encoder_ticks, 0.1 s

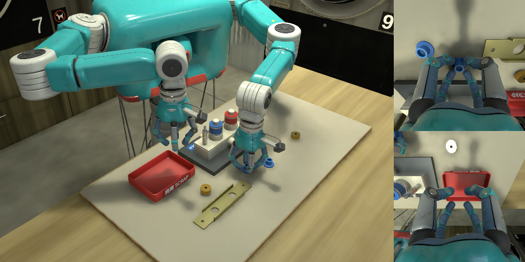R joints 86 58 -65 103 -83 95 4, 464 -206 927, 0 0 -100, -50 -87 0, 30, tips 0 -22 124, 22 0 123, 0 22 123, -21 0 123. L joints 91 11 -77 54 -92 85 32, 528 -23 811, 0 0 -100, 87 -49 0, 27, tips 0 20 123, 20 0 123, 0 -20 123, -20 0 123. Torso joints 345. Base. Camera 1110 -539 1477, -69 42 -58, 52 85 -1
3031,2705,1305,3224,1102,3129,2097,30,0,-22,124,22,0,123,0,22,123,-21,0,123,3087,2171,1177,2663,1002,3012,2407,27,0,20,123,20,0,123,0,-20,123,-20,0,123,345,0,0,2048

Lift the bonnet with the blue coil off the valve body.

3031,2705,1305,3225,1102,3129,2097,30,0,-21,124,21,0,123,0,22,123,-22,0,123,3095,2177,1182,2672,1008,3022,2417,27,0,20,123,20,0,123,0,-21,123,-20,0,123,345,0,0,2048
